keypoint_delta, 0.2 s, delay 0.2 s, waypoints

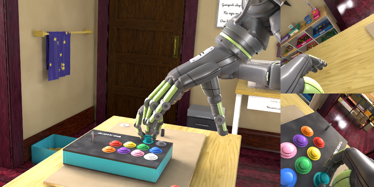R 46 374 1009, 1 100 0, -99 1 17, 21, tips 16 29 124, 24 66 126, 7 63 125, -10 43 56, -22 42 51. L 85 168 501, 0 100 0, 100 0 -8, 96, tips 15 12 123, 21 -106 124, 4 -106 125, -13 -107 122, -28 -104 102. Base. Camera 461, 1 23 97, 100 -5 0

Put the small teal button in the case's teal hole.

R500508501484500502515500497t501509498i499495499m500496499r500500500l501500500 L500500500 B500500500
